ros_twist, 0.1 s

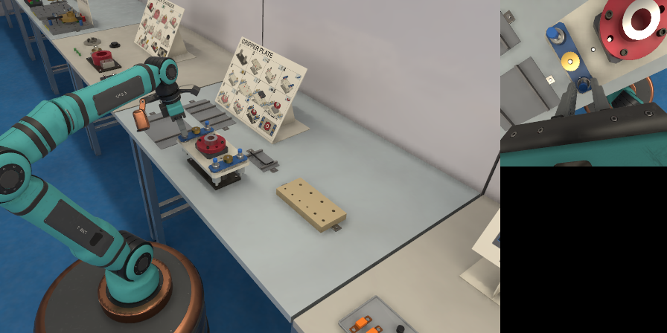R 332 169 977, 21 -1 -98, -5 -100 0, 26. Base. Camera 110 -1021 1700, 29 75 -59, 93 -37 -1

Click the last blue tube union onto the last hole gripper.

twist: {linear: {x: 0.001, y: -0.002, z: 0.030}, angular: {x: 0.00, y: 0.00, z: 0.00}}
gripper: {position: 0.026}
cmd_vel: {linear: {x: 0.000, y: 0.000}, angular: {z: 0.00}}
